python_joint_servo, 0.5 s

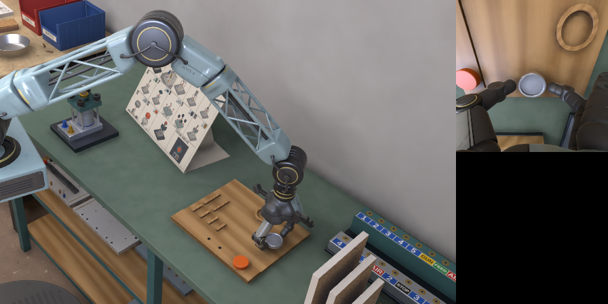R joints 27 56 -14 80 17 46 -58, 700 -442 35, 0 0 -100, 98 17 0, 59, tips 0 -42 166, 30 123 158, 0 40 168, -30 124 157. Torso joints 567. Camera -98 -1224 1187, 48 63 -61, 84 -54 10
arm.servo_j([0.475, 0.978, -0.247, 1.397, 0.304, 0.811, -1.005])
arm.gripper.move(0.059)
arm.move_thumb(0.000, -0.042, 0.166)
arm.move_index(0.030, 0.123, 0.158)
arm.move_middle(0.000, 0.040, 0.168)
arm.move_ring(-0.030, 0.124, 0.157)
torso.move(0.567)

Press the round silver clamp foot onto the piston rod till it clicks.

arm.servo_j([0.475, 0.979, -0.247, 1.395, 0.304, 0.813, -1.004])
arm.gripper.move(0.047)
arm.move_thumb(0.000, -0.037, 0.158)
arm.move_index(0.030, 0.124, 0.158)
arm.move_middle(0.000, 0.032, 0.160)
arm.move_ring(-0.030, 0.124, 0.158)
